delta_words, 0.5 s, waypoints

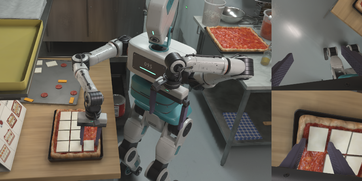R -148 1065 1029, -11 99 -1, -99 -11 -12, 59. L 176 810 933, 0 100 0, -78 0 63, 128. Base. Camera 1114, 4 59 81, 100 -7 0

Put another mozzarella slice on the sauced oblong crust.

R left 5 up 17 away 7 cw 1 open 1 L right 0 B500500500
